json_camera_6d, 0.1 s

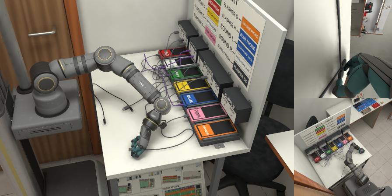R -63 209 1233, -72 54 44, 2 65 -76, 15, tips 14 20 91, 14 59 92, 5 37 62. Base. Camera 1760, -1 -76 -65
{"arm": {"position": [-0.063, 0.209, 1.233], "rotation": [0.693, 0.540, 0.478, 0.021, 0.647, -0.762], "gripper": 0.015, "thumb": [0.014, 0.020, 0.091], "index": [0.014, 0.059, 0.092], "middle": [0.005, 0.037, 0.062]}, "base": [0.000, 0.000, 0.000]}

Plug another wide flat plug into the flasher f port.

{"arm": {"position": [-0.060, 0.209, 1.233], "rotation": [0.693, 0.540, 0.478, 0.021, 0.647, -0.762], "gripper": 0.015, "thumb": [0.014, 0.020, 0.091], "index": [0.014, 0.058, 0.092], "middle": [0.005, 0.037, 0.062]}, "base": [0.000, 0.000, 0.000]}
